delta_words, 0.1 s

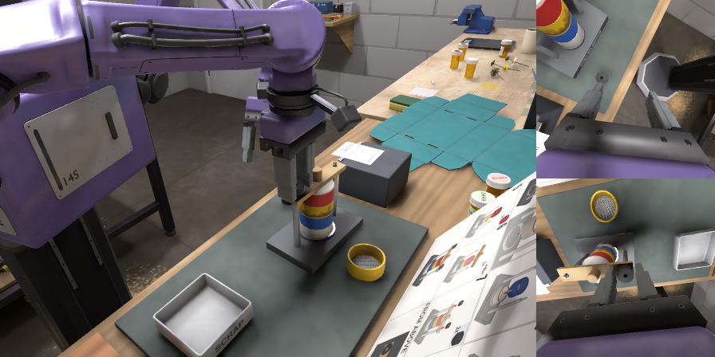R 22 303 457, 0 100 0, -60 0 -80, 35. L -27 364 648, -16 91 -38, -92 0 38, 75. Base. Camera 457, -3 54 84, 100 6 0

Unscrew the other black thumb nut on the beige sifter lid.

R up 1 cw 37 L right 0
